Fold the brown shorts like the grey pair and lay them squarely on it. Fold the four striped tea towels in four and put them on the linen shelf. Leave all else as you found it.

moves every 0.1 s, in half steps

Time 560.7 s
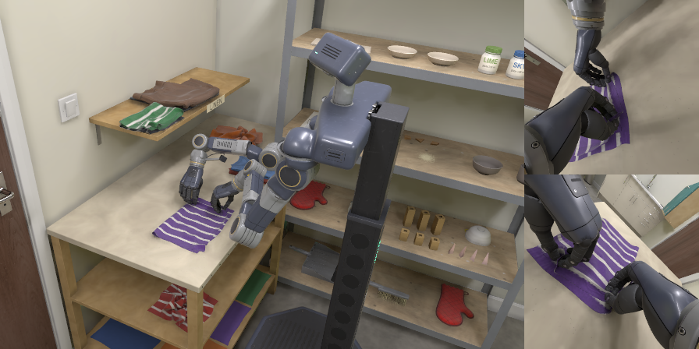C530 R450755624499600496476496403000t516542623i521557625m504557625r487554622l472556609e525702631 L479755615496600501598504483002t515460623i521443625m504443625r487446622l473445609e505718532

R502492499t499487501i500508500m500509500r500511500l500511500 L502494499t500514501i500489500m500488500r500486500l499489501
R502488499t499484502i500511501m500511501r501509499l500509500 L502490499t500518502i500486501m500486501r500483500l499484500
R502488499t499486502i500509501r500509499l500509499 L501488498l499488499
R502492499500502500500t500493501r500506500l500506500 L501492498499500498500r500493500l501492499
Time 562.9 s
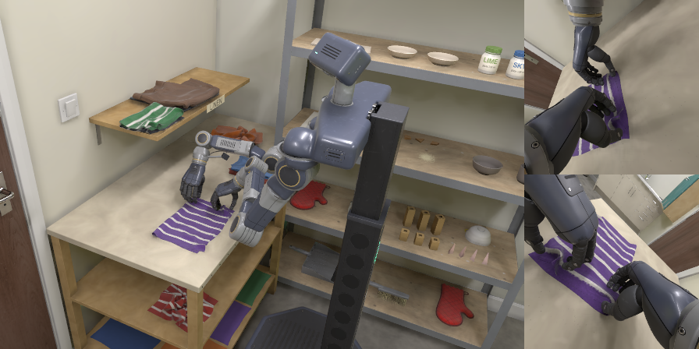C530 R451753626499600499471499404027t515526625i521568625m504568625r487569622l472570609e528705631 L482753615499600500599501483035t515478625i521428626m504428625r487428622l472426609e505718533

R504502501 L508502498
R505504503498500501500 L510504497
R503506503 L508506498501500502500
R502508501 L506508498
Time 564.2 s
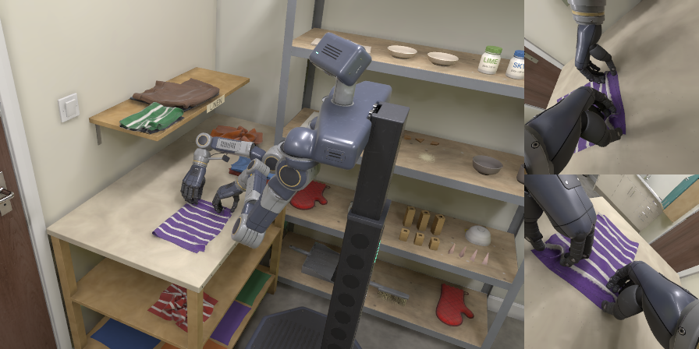C530 R452755627499600499471498404023t515527625i521564625m504565625r487565622l472566609e528705631 L483755615498600500599502483030t515476625i521431626m504432625r487432622l472430609e506719532

R500504492t500506499m500499500r500495500l501495500 L492504500t500494500i500506500m500505500r500505500l500505500
R499504490t501512497i500496499m500498499r500495500l500495500 L492504500t500494500i500506500m500505500r500505500l500505500
R499504490t501517495i500494498m500497498 L494504500t500497499i500501500m500501500r500505500l500505500
Rt501515496i500494498r500497500l500498500 L496504499t501491498i500503499m500502499r500506500l501506500
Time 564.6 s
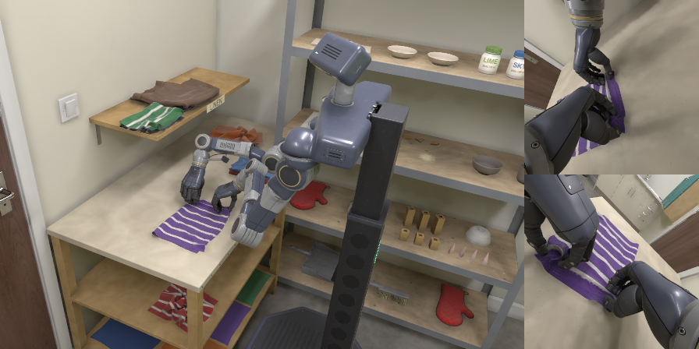C530 R451756625499600499471498404006t516539622i521559624m504561624r487560622l472561609e528705631 L481755615498600500599502483022t515473625i521437625m504436625r487438622l472435609e506719533

R503502495 L496504499t501486496i500506498m500503499r500505500l501505500
Rt500503499m500499500l500499500 Lt502484496i500507498m500504499
Rt500501500r500499500
Rt500500501i500499500r500499500l500499500
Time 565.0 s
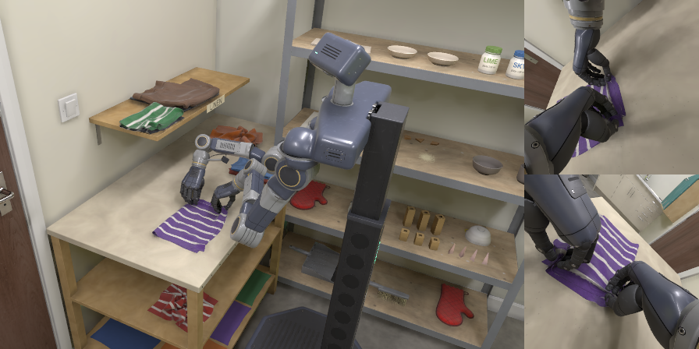C530 R451756625499600498471498404004t516540622i521558624m504560624r487558622l472560609e528706630 L480756615498600500599502483006t516460622i521441624m504439624r487442622l473440609e505719532

Rt500498501i500500501m500500501 Lt500496499m500502500r500501500l500501500
Rt500497501i500501501r500498500l500498500 Lt500498500i500502500
R502500499t500498501i500500501m500500501 Li500503500l500502500
Rt500498501 Lt500500501i500502500r500502500
Rt500498501i500501501r500498500 Lt500501500l500502500
Rt499500500i500501500m500499500l501498500 Lr500502500
R502502499498500501500t500505499i500498500m500498500 L502502499500500500500t500495498i500504499m500503499l500502500
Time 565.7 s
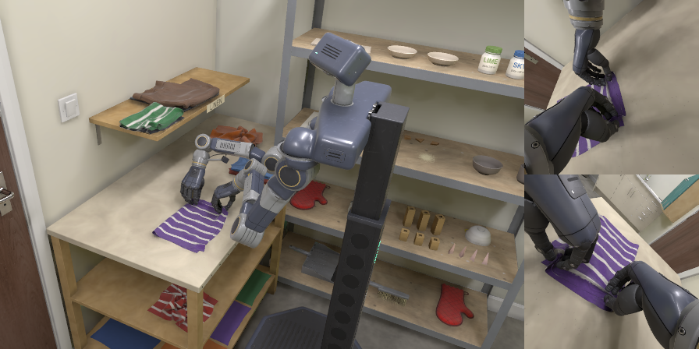C530 R451756625499600498471498404005t515538623i521557625m504559624r487556622l472557609e528706630 L480755615498600500599502483007t516462623i521441624m504440625r487444622l473443609e506719532

Rt500508498i500496499m500497500r500498499 L504502499501500502500t500494498r500501500l500501500
R502502501498500501500 L504502499501500504500i500504499
R502502501496500501500t501508497i500496498m500498499r500498499l500499500
Ri500495498m500498499r500498500l500498500
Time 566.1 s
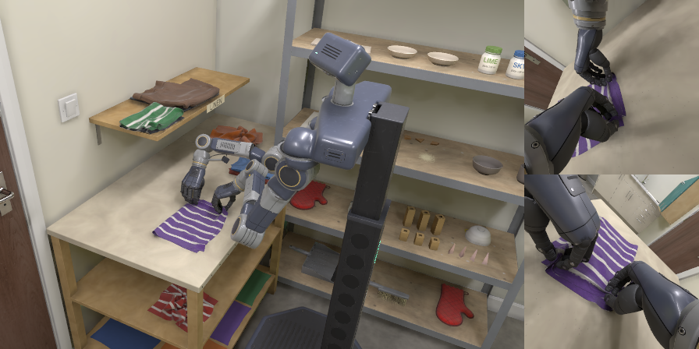C530 R451756625498600496471495404001t516540623i521557625m504557624r487555622l473556609e528705631 L480756615496600501599504483005t516461622i521442625m504441624r487445622l473443609e506719532

hold
Ri499495499m500498500
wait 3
Rr500499500
hold
hold
R502494499 L504496499
R503486497 L503488497
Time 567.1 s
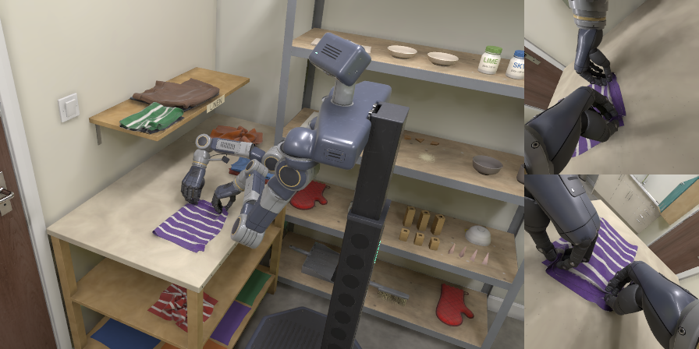C530 R451755625498600496471495404000t516541623i521556625m504556625r487553622l473554609e528706631 L480755615496600501599504483005t516461622i521442624m504441624r487445622l473443609e506719532

R505478495 L503476497
R504470493 L505468495t500494499
R506466492 L508468492e490494501
R510468489 L510470489
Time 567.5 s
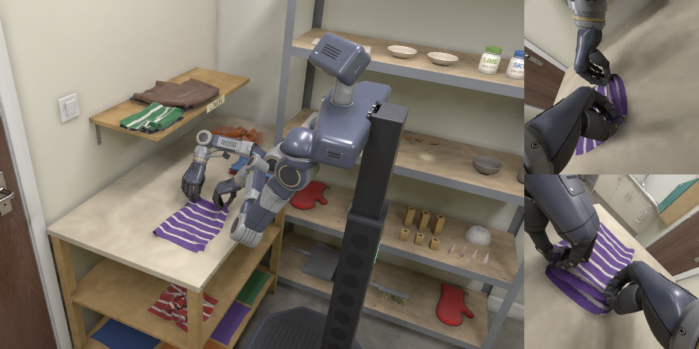C530 R452750624498600496471495404000t516542622i521556625m504555624r487553622l473554609e529706630 L481750614496600501598504483004t516461623i521442625m504441624r487445622l473443609e505718532

R511472487 L511470487i499505499m500503500r500501500l500501500
R512474484 L510472485t500494498r500502500
R513478486 L510478485
R510484489 L510486489t501493498i500506499m500504499l500501500
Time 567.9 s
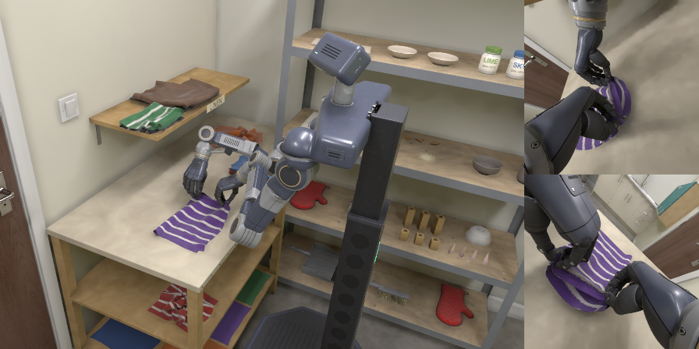C530 R454744621498600496471495404000t516542622i521556625m504555624r487553622l473554609e531708628 L483744611496600501599504483004t515461623i521442625m504442625r487446622l473444609e505718531

R504492493 L507492494r500501500l500501500
L501498498498500501500i500506498l500502500
Lt501491497m500504498r500502500
Li500506498
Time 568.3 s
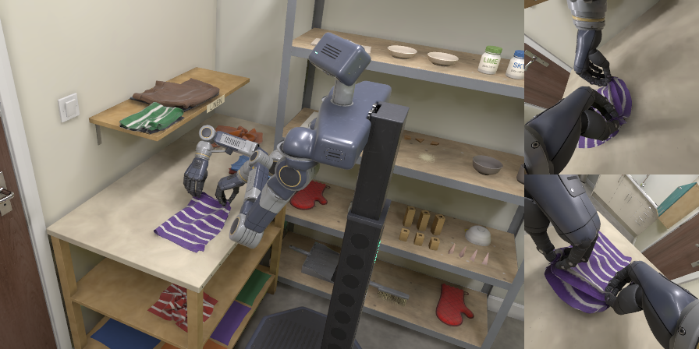C530 R455743620498600496471495404000t516542622i521556625m504555624r487553622l473554609e531708628 L484743610496600500598504483003t515461624i521443625m504443625r487447622l472446609e505718532

Ll500501500
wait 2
R502498499 L502498499
R502492499 L502492499
R502482499e498482499 L502484499e498484499
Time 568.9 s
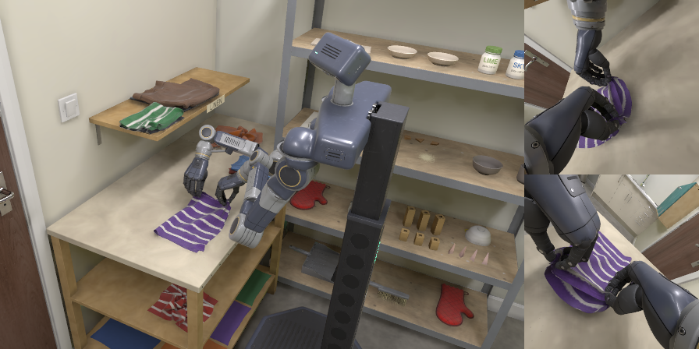C530 R455743620498600496471495404000t516542622i521556625m504555624r487553622l473554609e531708628 L484742610496600500598504483003t516461624i522443625m504443625r487449622l472447609e505718532

R502474499e498468499 L502474499e499472496
R504466499e498460501 L501466498e501462498
R504458499e498458501 L503458497e499460498
R502448499e494454502 L502450499e497456503
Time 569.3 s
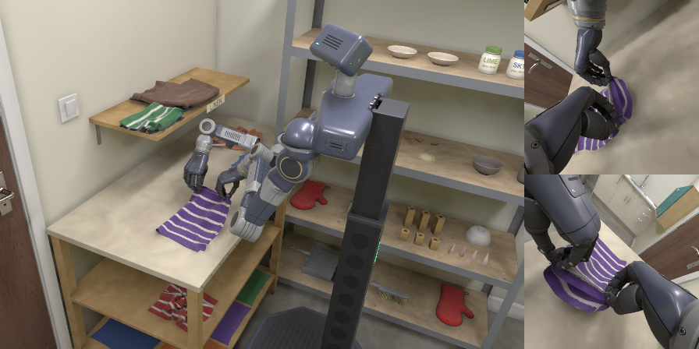C530 R455735620498600496471495404000t516542622i521556625m504555624r487553622l473554609e531701628 L484735610496600500598504483003t516461624i522443625m504443625r487449622l472447609e505711532

R501448498e494454502 L502448499e497456503
R501452498e496454501 L502450499e496456501
R502456499e496454501 L502456499e498458501
R502458499e496456501 L502458499e500458500
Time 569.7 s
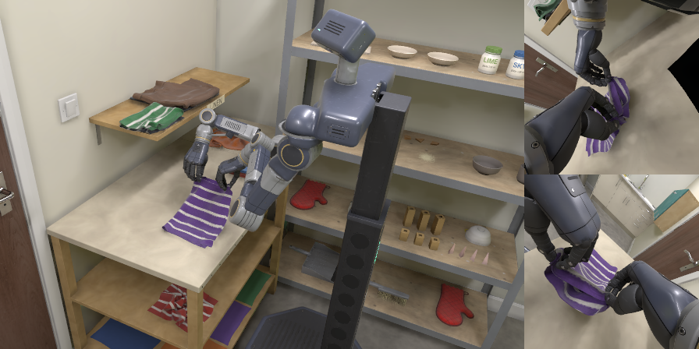C530 R455724620498600496471495404000t516542622i521556625m504555624r487553622l473554609e531691628 L484724610496600500598504483003t516461624i522443625m504443625r487449622l472447609e504701532

R502458499e496456501 L502458499e499458498
R502456499e497456503 L502456499e498458499
R501458498e497456503 L501460498e499460498
R502458499e496456501 L501460498e499460498
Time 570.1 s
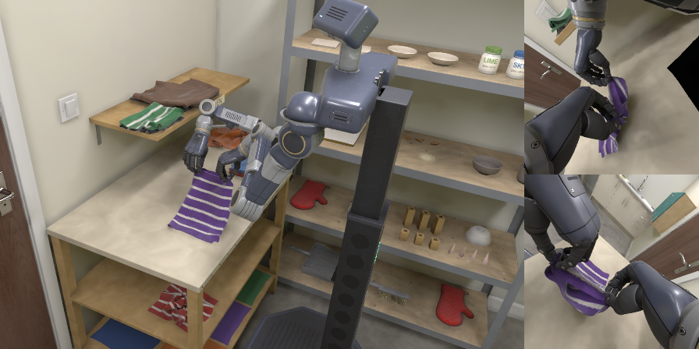C530 R455715620498600496471495404000t516542622i521556625m504555624r487553622l473554609e531682628 L484715610496600500598504483003t516461624i522443625m504443625r487449622l472447609e504692532

R502458499e496456501 L502458499e498458501
R502458499e496456501 L502458499e498458501
R502458499e496456501 L504458499e499460498
R501458498e496456501 L504458499e499460498
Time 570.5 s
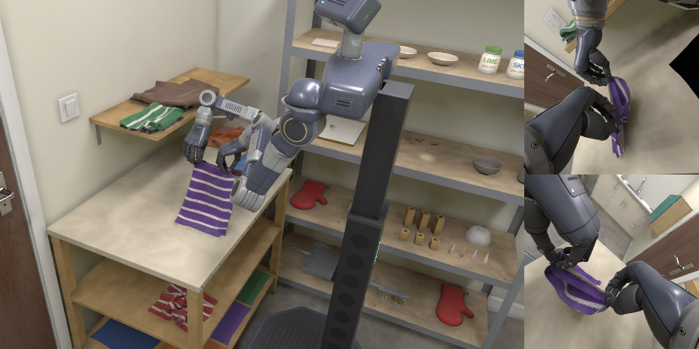C530 R455706620498600496471495404000t516542622i521556625m504555624r487553622l473554609e530672628 L484706610496600500598504483003t516461624i522443625m504443625r487449622l472447609e504682532

R503458497e498456501 L502458499e499460498
R504458499e498456501 L501458498e498458499
R502458499e497456503 L501458498e498458499
R501458498e497456503 L502458499e500460500
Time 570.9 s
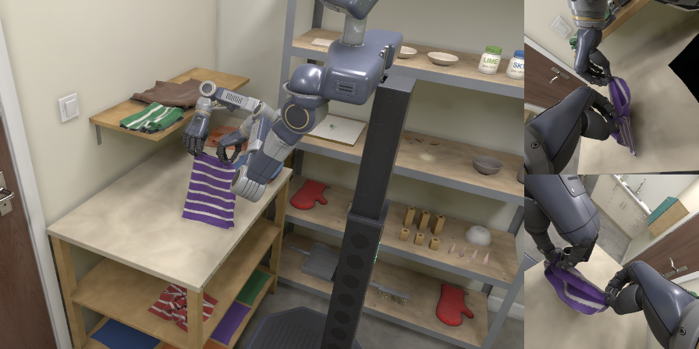C530 R455697620498600496471495404000t516542622i521556625m504555624r487553622l473554609e531663628 L484697610496600500598504483003t516461624i522443625m504443625r487449622l472447609e504673532

R502458499e496456501 L502460499e500460500
R502458499e496456501 L502458499e498458499
R502462499e498456501 L502460499e499458498
R502468499e498456501 L502468499e503460495
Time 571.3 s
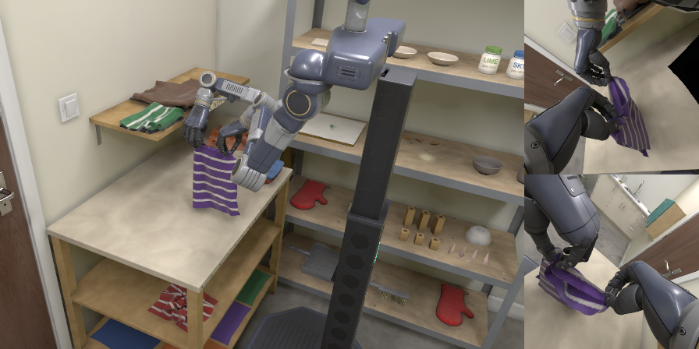C530 R455688620498600496471495404000t516542622i521556625m504555624r487553622l473554609e531654628 L484688611496600500598504483003t516461624i522443625m504443625r487449622l472447609e504664532

R503478497e498468501 L503480497e503472495
R503488497 L503490497e499488498
hold
hold
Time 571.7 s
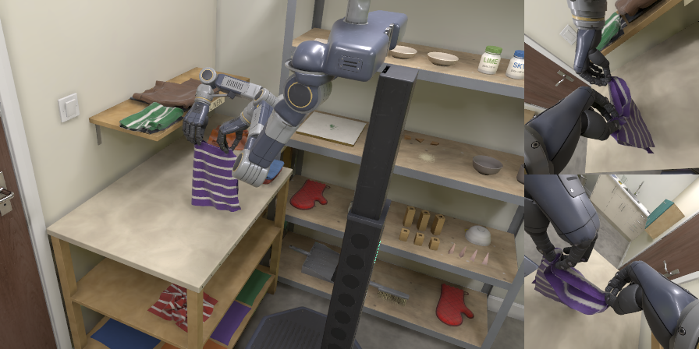C530 R455685620498600496471495404000t516542622i521556625m504555624r487553622l473554609e531650628 L484685610496600500598504483003t516461624i522443625m504443625r487449622l472447609e505660531

hold
hold
hold
hold
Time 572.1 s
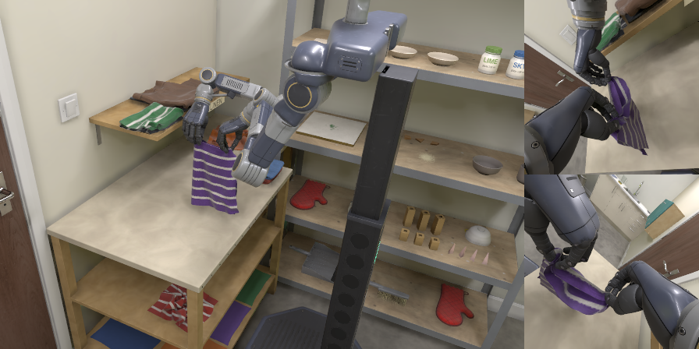C530 R455685620498600496471495404000t516542622i521556625m504555624r487553622l473554609e531650628 L484685610496600500598504483003t516461624i522443625m504443625r487449622l472447609e505660531

L502498499
R501498498 L501498498
R500496484500506500500 L499496482500504500500
R499494465500512500500 L500494459500508500500
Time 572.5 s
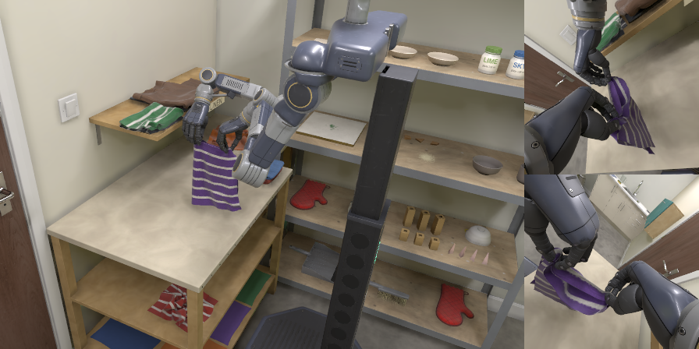C530 R454685619498600496469495405000t516542622i521556625m504555624r487553622l473554609e531651627 L483685609496600500598504482003t516461624i522443625m504443625r487449622l472447609e506661530

R499490442500518500500 L499492434500512500500
R500488428500524500500 L497490418500516500500
R502488435500526500500 L498488422500516500500
R507490455501524502500 L500490436500514500500
